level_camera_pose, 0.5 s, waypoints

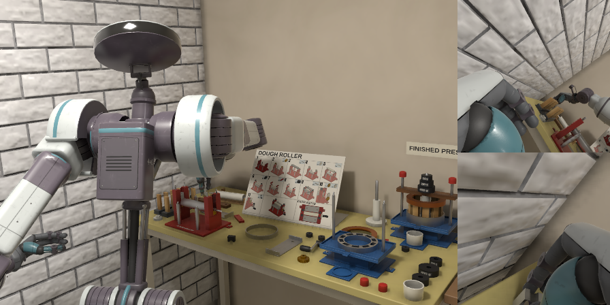R -160 637 2185, 1 100 8, 19 -8 98, 18, tips 26 41 153, 30 72 156, 6 88 154. L -614 593 1445, 96 4 28, 28 3 -96, 60, tips 21 -18 153, 30 -98 155, 6 -98 155. Base. Camera 675, -1 20 98, 100 5 0
R460659796501600508519492598018t500500500i500500500m500500500 L346648611596504528528503404060t500500500i500500500m500500500 B500500500

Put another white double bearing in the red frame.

R460654796501600508519492598003t501517494i499486495m500499500
